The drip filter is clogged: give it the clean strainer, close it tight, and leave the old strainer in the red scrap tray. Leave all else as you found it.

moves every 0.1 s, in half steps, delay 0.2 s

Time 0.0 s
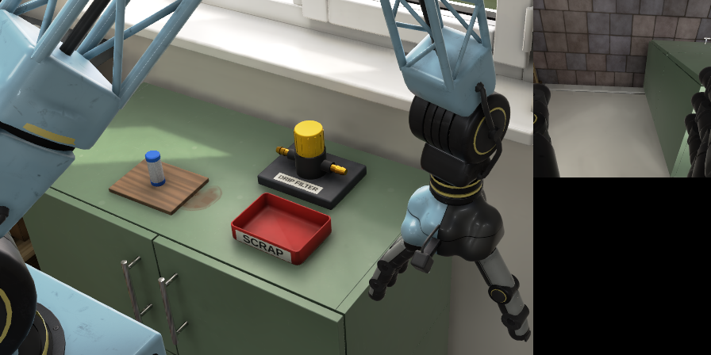C537 R539704448501600500419500559152t500408676i530590678m500590678r470590678e504528419

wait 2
R500498500
Re495502496
Re492504494
Re489506491
Re487506490
Re487508490
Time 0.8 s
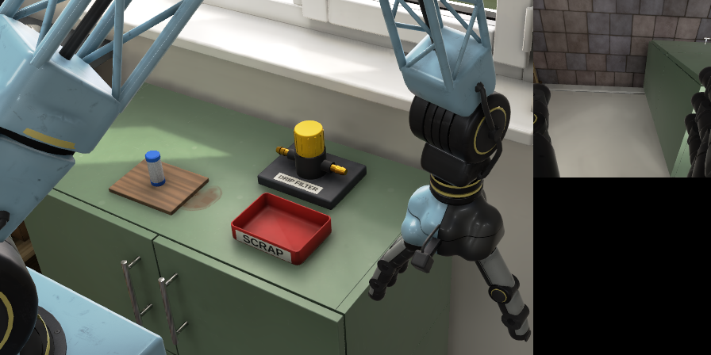C537 R539704448500600500419500559152t500408676i530590678m500590678r470590678e503529418

Re484508487
Re482510486
Re480512485
Re479512483
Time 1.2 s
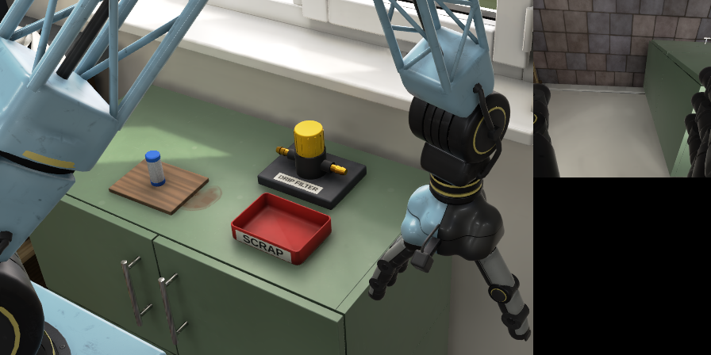C537 R539703448501600501419500559152t500408676i530590678m500590678r470590678e500530416

Re477514482
R500498500e475516481
Re475518481
Re475518481
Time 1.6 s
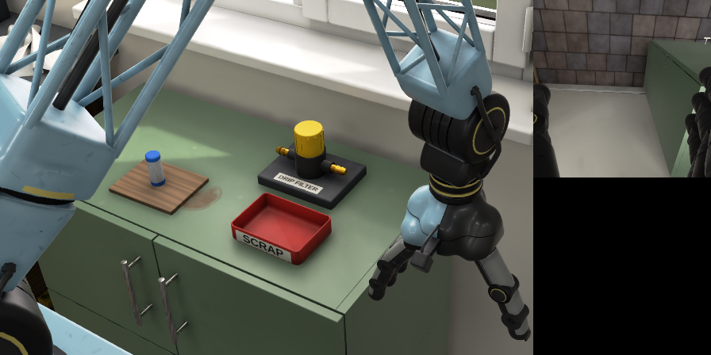C537 R539703448501600501419500559152t500408676i530590678m500590678r470590678e494534412

R500500500e476520484
Re476520484
Re476520484
Re476520484
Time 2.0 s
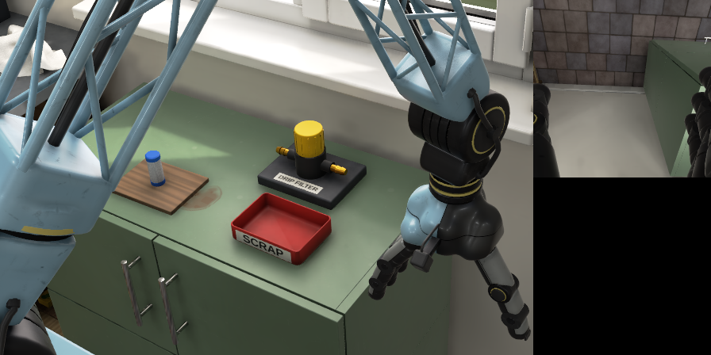C537 R539703448501600501419500559152t500408676i530590678m500590678r470590678e489538408

Re476522486
Re476522486
Re478524485
Re478524485
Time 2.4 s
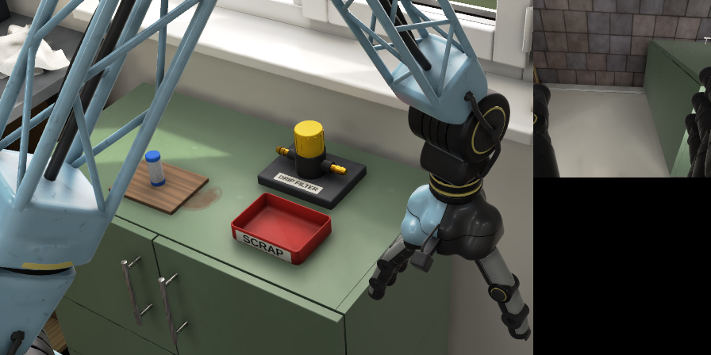C537 R539703448501600501419500559152t500408676i530590678m500590678r470590678e485541405

R500502500e478524486
Re477524488
Re477526488
Re480522490
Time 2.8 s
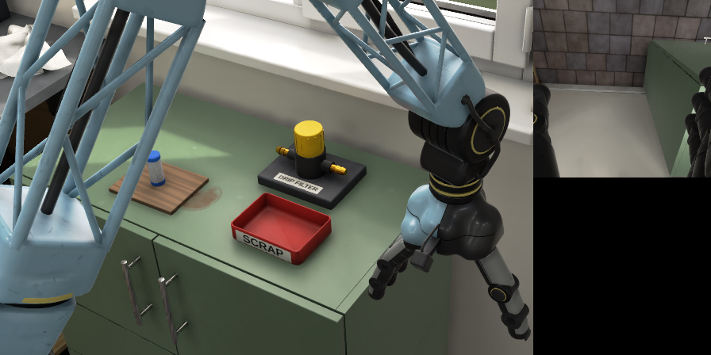C537 R539703448501600501419500559152t500408676i530590678m500590678r470590678e479547401

Re486516492
R500502500e492512494
Re495510496
hold
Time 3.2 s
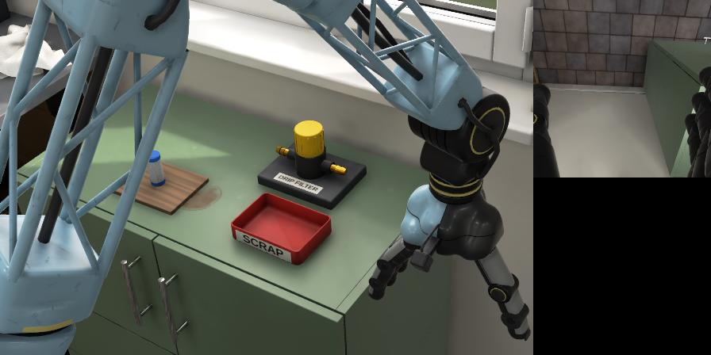C537 R539703448501600500419500559152t500408676i530590678m500590678r470590678e475550400

hold
hold
hold
hold
R495500517500536500500t500501500i500499500m500499500r500499500
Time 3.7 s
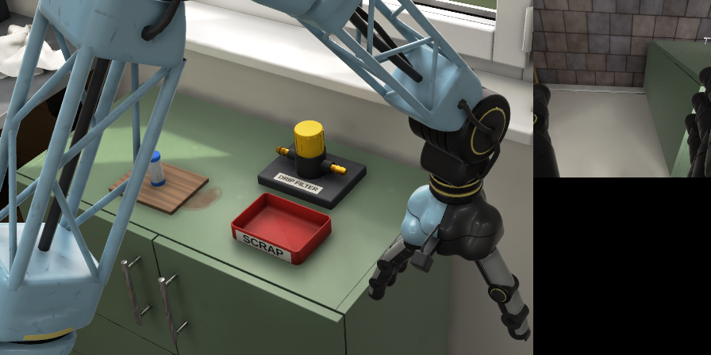C537 R539704448501600500419500559152t500408676i530590678m500590678r470590678e475551399

R491500533500570500500t500504500i500496500m500496500r500496500
R486500550500582500500t500507500i500493500m500493500r500493500
R483498562500580500500t500509500i500491500m500491500r500491500
R481498572502578501500t500510499i500490499m500490499r500490499
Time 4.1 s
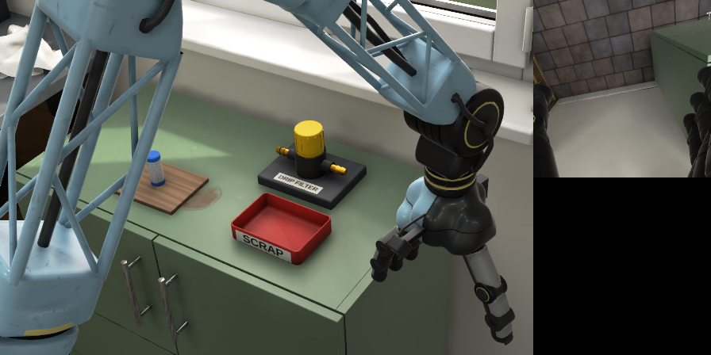C537 R538704453500600500443500582152t500411676i530587679m500587679r470587679e474552402

R477500581502576501500t500509499i500490499m500490499r500490499
R475500587500574500500t500507500i500490500m500490500r500490500
R474500589500574500500t500506500i500490500m500490500r500490500
R475498591501574498500t500507500i500489500m500489500r500489500
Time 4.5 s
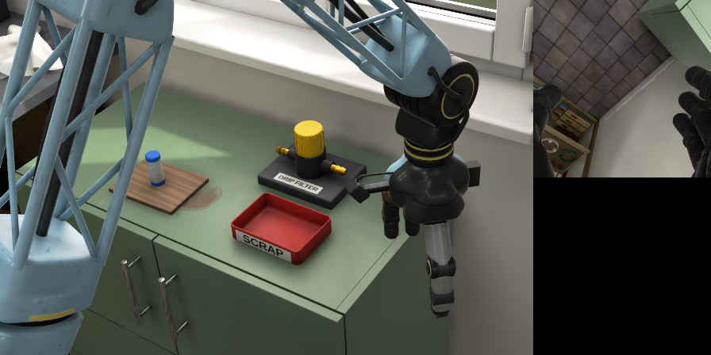C537 R533703471500600501504499600126t500423676i530572678m500572678r470572678e469554416

R476498590501574498500t500507500i500489500m500489500r500489500
R473498591503574499500t500508499i500489500m500489500r500489500
R474500589503574499500t500508499i500489500m500489500r500489500
R474498589501574498500t500509500i500495500m500495500r500495500
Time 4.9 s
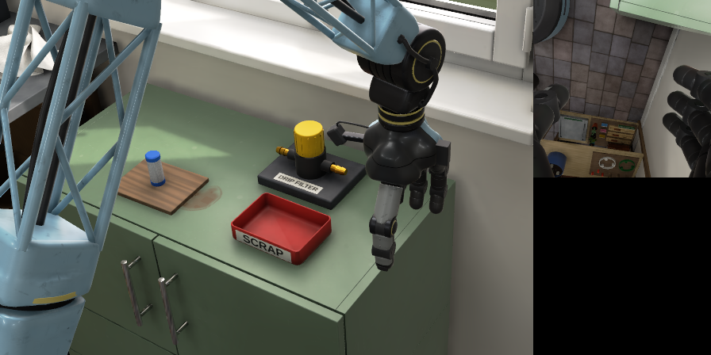C537 R528703488501600501551499586108t500430676i530561678m500561678r470561678e465557426

R475498591501574498500t500510500i500495500m500495500r500495500
R475498591501576498500t500511500
R475500591501576498500t500501500i500498500m500498500r500498500e457540567
R474500593501576498500t500509500i500493500m500493500r500493500
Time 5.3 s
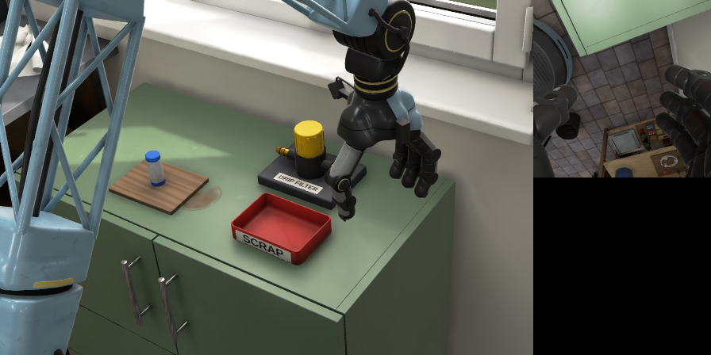C537 R522703508502600500589498546089t500440676i530552678m500552678r470552678e458562439

R472500594501578498500t500501500i500499500m500499500r500499500
R474498595501578498500t500504500
R474500593501578498500
R474500595501578498500
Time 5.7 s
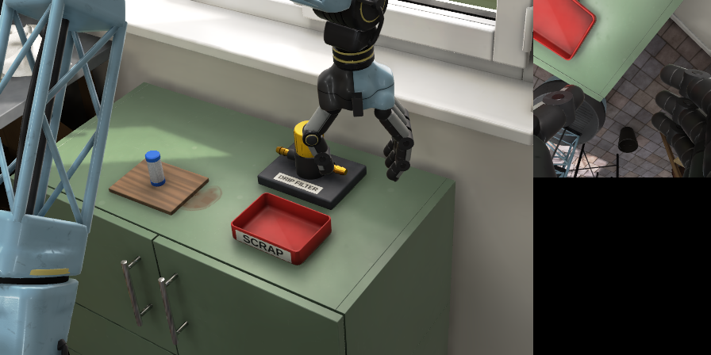C537 R516702527503600499599497490080t500445676i530548678m500548678r470548678e449571454

R474502593501576498500i500501500m500501500r500501500
R475504591499576497500
R475506591499576497500
R474510589501574498500
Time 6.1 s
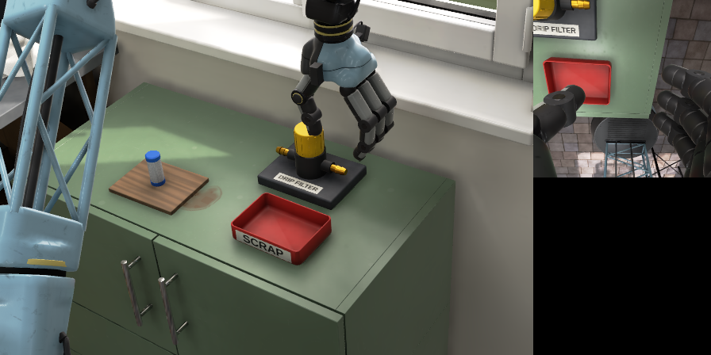C537 R510702550503600496573496432080t500447676i530550678m500550678r470550678e440587471

R476512583501572498500
R480514580500572500500
R483518573500572500500
R485520563500574500500
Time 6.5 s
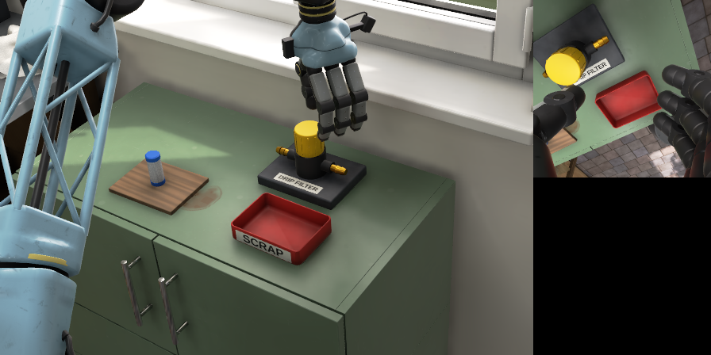C537 R504704568501600494526494404080t500447676i530550678m500550678r470550678e438604482

R488518549500576500500
R492516536500578500500
R497512523500568500500e498542514
R498506510502538501500e492522510
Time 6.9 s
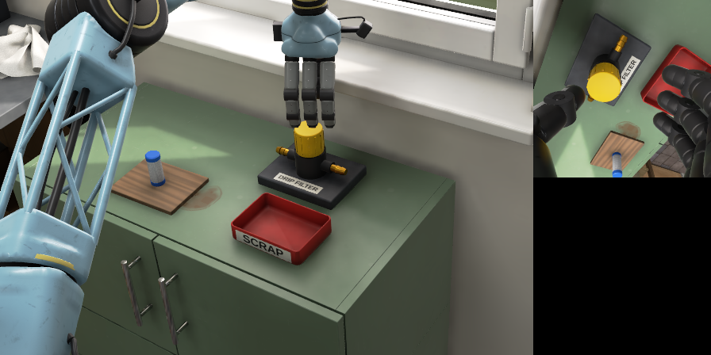C537 R501708579498600494478493403080t500447676i530550678m500550678r470550678e440616488

R498502504
hold
hold
hold
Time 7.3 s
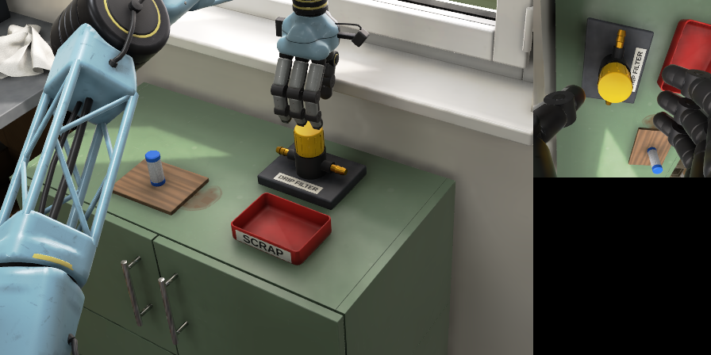C537 R501709581497600495455494411080t500447676i530550678m500550678r470550678e439621490

R491506505500484500500t500501500i500499500m500499500r500499500
R485514511501470498500t500504500i500495500m500495500r500495500
R474524515501464498500t500508500i500492500m500492500r500492500
R471532518500464500500t500510500i500490500m500490500r500490500
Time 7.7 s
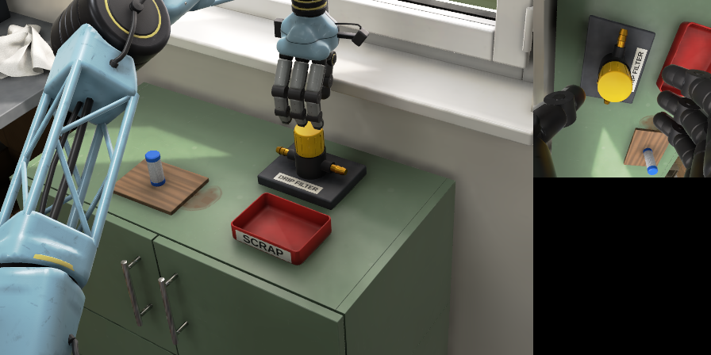C537 R499711582498600495465494407078t500448676i530549678m500549678r470549678e439622490

R474542515500474500500t500512500i500489500m500489500r500489500
R483552510500486500500t500512500i500489500m500489500r500489500
R491550505500494500500t500512500i500488500m500488500r500488500
R499546502t500512500i500488500m500488500r500488500
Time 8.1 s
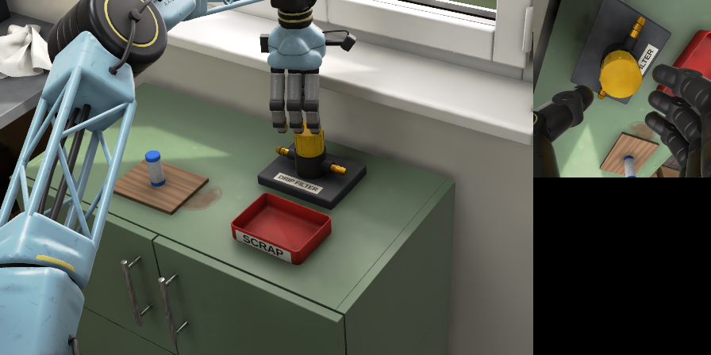C537 R494719585499600494484494402054t500460676i530536678m500536678r470536678e437626492

R500536500t500512500i500494500m500494500r500490500
R499530502t500504498i500497499m500497499r500500499
R501518503t500503498i500497498m500496498
R502512501i500495498m500495498r500503499
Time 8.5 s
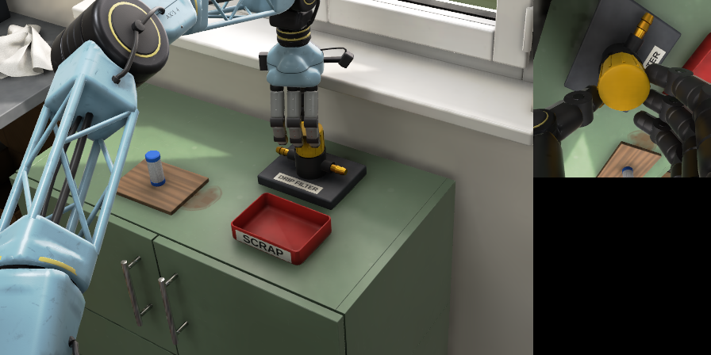C537 R493726585499600494484494401041t500469677i530532679m500532679r470525678e437630493

Rt500503499i500494499m500494499
Rt500504499
Rt500505499i500493499r500499500
Rm500493499
Rt500506499r500498500
Rt500507498i500492499m500492499
hold
R502506501500498500500t500508497i500491498m500491498r500499499
R502506501500496500500r500498499
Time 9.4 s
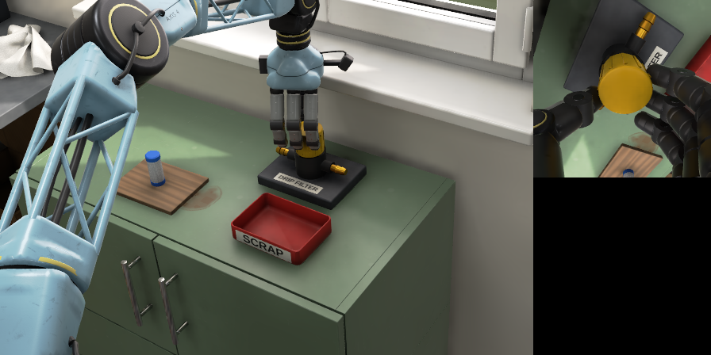C537 R493727585499600494484494401040t500469675i530533678m500533678r470526677e437630493

R501506498502492501500t500509498i500490498m500490498
R501506498502486501500t500510497
R502506496502474501500
R502504496500460500500t500512497i500489498m500490498r500498500
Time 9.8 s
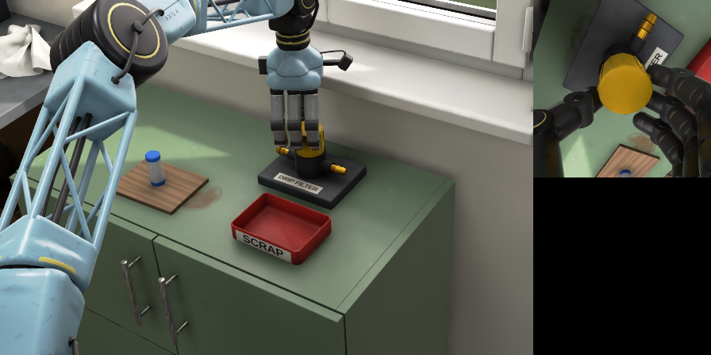C537 R493727585500600494488494401040t500469675i530533678m500532678r470525676e437630493

R503504493500440500500
R504504491501422503500t500513497i500488498m500489498
R505504489501414503500t500514496i500488497e497474492
R506504490500412500500i500487497m500488497r500498499
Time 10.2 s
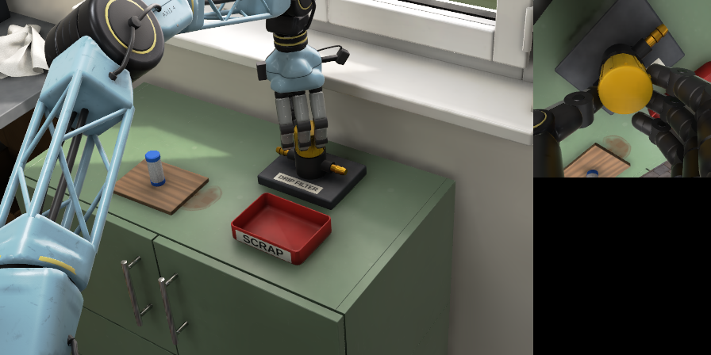C537 R493727584502600494522494403039t500470675i530533678m500532678r470523676e436627492

R508504492500412500500t500517495i500485497m500485497r500496499
R509502493501412503500
R511502494501410503500t500518495i500484497m500484497r500497500
R512502496500410500500t500519494
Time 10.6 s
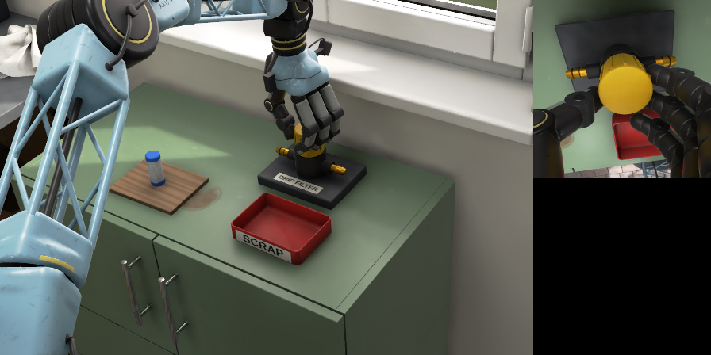C537 R494727581505600496581494442039t500470675i530532678m500532678r470520675e436619490

R513502499500412500500
R513502501501412503500t500521493i500484496m500484496r500498500
R514502502501412503500
R514502504501412503500t500522492i500483495m500483495r500498499
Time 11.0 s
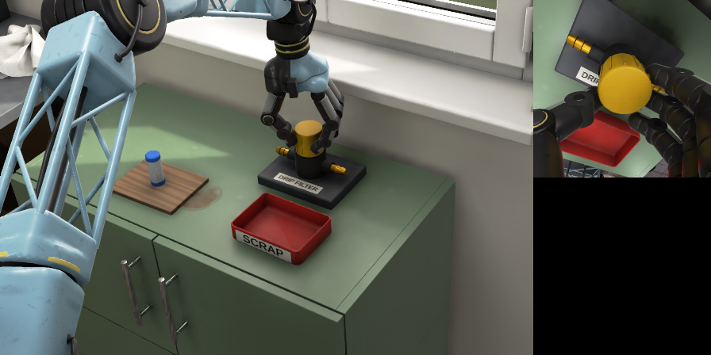C537 R497727580507600499600493495039t500470675i530532678m500532678r470518675e439615487

R512502507500412500500
R510502508500412500500t500524491m500483495e532496490
R509500510499412502500e537500489
R508500512499412502500e541504491
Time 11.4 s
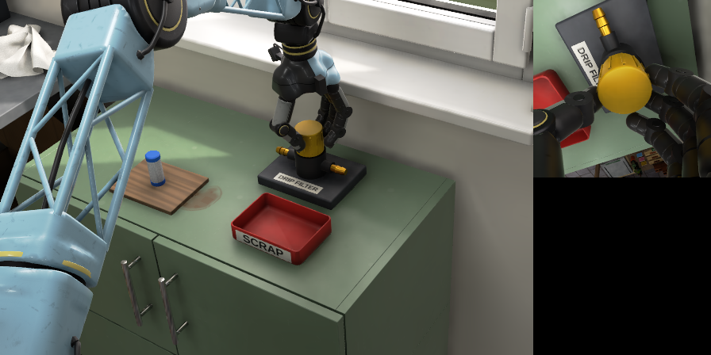C537 R499727581506600503582493556038t500470675i530531678m500531678r470516674e447611484

R506500511501412503500e541504491
R504500512501412503500
R503500514499410502500
R500498515500408500500
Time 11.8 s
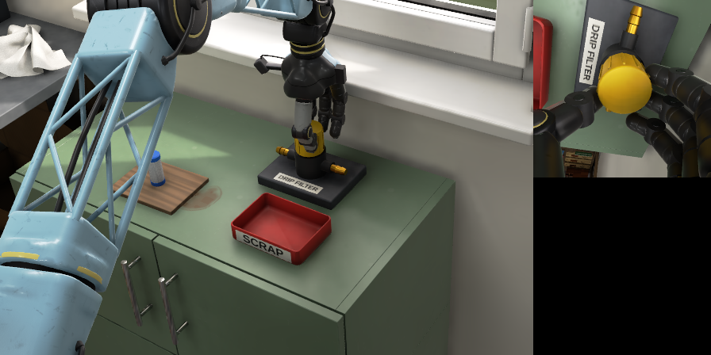C537 R501726583502600506531494595038t500470675i530531678m500531678r470516674e455611482

R496498514500408500500
R495498513499408502500
R493498512499408502500
R491498511501408503500
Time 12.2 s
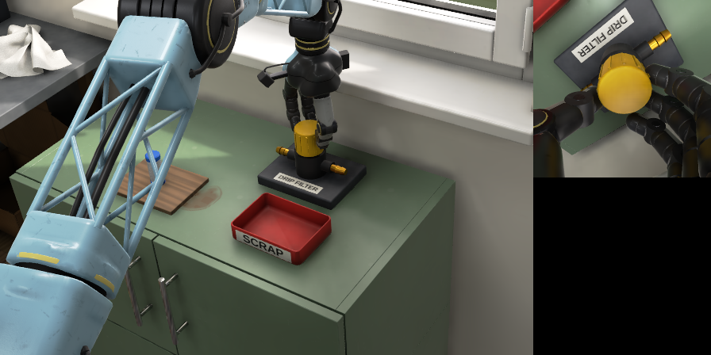C537 R501726585499600506465494594038t500470675i530531678m500531678r470516674e463614481

R490498509502408501500
R488496508500408500500
R487496505500408500500
R487496505499410502500
